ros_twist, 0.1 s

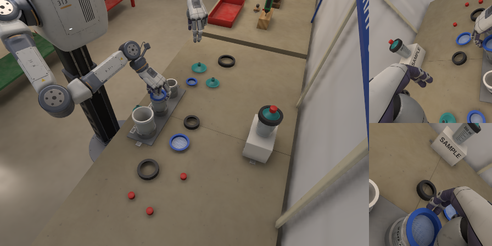R 468 69 1020, 1 -5 -100, 96 30 0, 70, tips 15 2 124, 24 87 125, 6 87 126, -10 41 61, -21 40 55. L 450 330 1191, 0 0 -100, -84 55 0, 88, tips 15 5 124, 24 -98 126, 6 -98 125, -10 -40 66, -22 -39 59. Base. Camera 1038 -412 1731, -41 47 -78, 76 65 -1

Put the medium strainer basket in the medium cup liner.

right_twist: {linear: {x: 0.003, y: -0.001, z: -0.023}, angular: {x: 0.00, y: 0.00, z: 0.00}}
right_gripper: {position: 0.055}
right_thumb: {thumb_x: 0.000, thumb_y: 0.000, thumb_z: 0.000}
right_index: {index_x: 0.000, index_y: 0.000, index_z: 0.000}
right_middle: {middle_x: 0.000, middle_y: 0.000, middle_z: 0.000}
right_ring: {ring_x: 0.000, ring_y: 0.000, ring_z: 0.000}
right_little: {little_x: 0.000, little_y: 0.000, little_z: 0.000}
left_twist: {linear: {x: 0.000, y: 0.000, z: 0.000}, angular: {x: 0.00, y: 0.00, z: 0.00}}
left_gripper: {position: 0.087}
left_thumb: {thumb_x: 0.000, thumb_y: 0.000, thumb_z: 0.000}
left_index: {index_x: 0.000, index_y: 0.000, index_z: 0.000}
left_middle: {middle_x: 0.000, middle_y: 0.000, middle_z: 0.000}
left_ring: {ring_x: 0.000, ring_y: 0.000, ring_z: 0.000}
left_little: {little_x: 0.000, little_y: 0.000, little_z: 0.000}
cmd_vel: {linear: {x: 0.000, y: 0.000}, angular: {z: 0.00}}
